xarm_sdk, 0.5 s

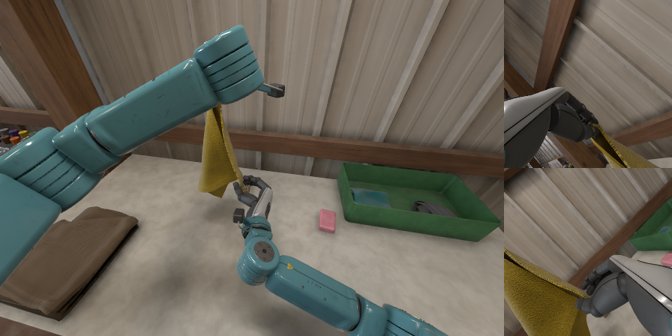R 554 11 217, 81 59 -7, 59 -81 0, 17, tips 15 31 124, 21 63 125, 4 63 125. L 613 70 451, 59 25 -77, -74 -21 -64, 0, tips 14 -38 125, 23 -51 126, 4 -52 126. Base. Head -2 38. Camera 151 -3 585, 79 -3 -62, -3 -100 0
right.set_servo_cartesian([554.0, 10.9, 216.7, -179.0, -86.1, 35.2])
right.set_gripper_position(154)
right.move_thumb(15.1, 30.7, 124.5)
right.move_index(21.2, 62.9, 125.2)
right.move_middle(3.9, 63.1, 125.4)
left.set_servo_cartesian([612.9, 69.7, 451.2, -140.3, 3.3, -71.5])
left.set_gripper_position(0)
left.move_thumb(14.0, -37.7, 125.4)
left.move_index(22.6, -51.3, 126.0)
left.move_middle(4.2, -52.0, 126.0)
base.move(0.0, 0.0, 0.0)
head.move(-1.9, 38.1)

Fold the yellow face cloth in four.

right.set_servo_cartesian([552.7, 10.0, 216.5, -176.3, -86.2, 32.5])
right.set_gripper_position(155)
right.move_thumb(15.3, 30.5, 124.5)
right.move_index(21.1, 63.1, 125.2)
right.move_middle(4.0, 63.2, 125.3)
left.set_servo_cartesian([612.9, 69.7, 451.3, -140.2, 3.3, -71.5])
left.move_thumb(16.6, -53.5, 119.9)
left.move_index(20.8, -42.0, 122.4)
left.move_middle(4.5, -46.9, 123.5)
